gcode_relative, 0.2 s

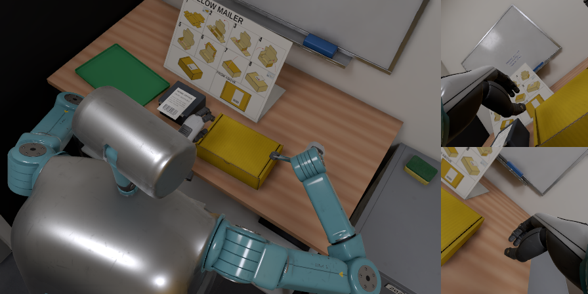R 491 -308 904, 6 6 -100, 97 -22 5, 16, tips 15 31 125, 21 62 125, 4 62 126. L 508 5 910, 75 -17 -64, -63 14 -77, 28, tips 15 -25 125, 21 -68 126, 4 -68 125. Base. Camera -233 -290 1991, 53 18 -83, 38 -92 4

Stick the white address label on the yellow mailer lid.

T1 G91 G1 X0.0 Y0.0 Z0.0 A0.0 B0.0 C0.0 S15.9
T2 G91 G1 X0.0 Y0.0 Z0.0 A0.0 B0.0 C0.0 S28.0
M100 (base) 4.1 51.8 -1.9
